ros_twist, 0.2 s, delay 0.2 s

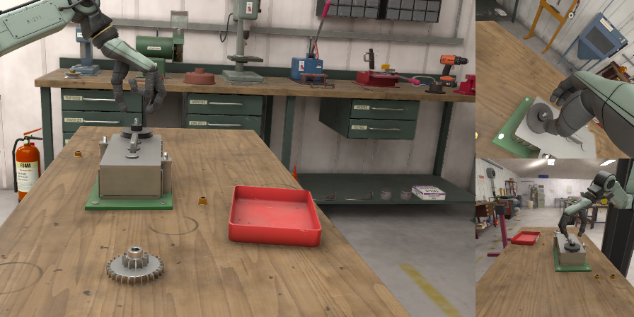R 476 -347 164, 0 0 -100, 31 -95 0, 44, tips 20 24 149, 31 86 150, 8 88 150, -13 48 80. Base. Camera -639 -775 364, 95 15 -26, 17 -98 6

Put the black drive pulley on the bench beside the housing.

twist: {linear: {x: 0.000, y: 0.000, z: -0.003}, angular: {x: 0.00, y: 0.00, z: 0.00}}
gripper: {position: 0.042}
thumb: {thumb_x: 0.000, thumb_y: 0.000, thumb_z: 0.000}
index: {index_x: 0.000, index_y: 0.000, index_z: 0.000}
middle: {middle_x: 0.000, middle_y: 0.000, middle_z: 0.000}
ring: {ring_x: -0.005, ring_y: 0.000, ring_z: 0.001}
cmd_vel: {linear: {x: 0.000, y: 0.000}, angular: {z: 0.00}}
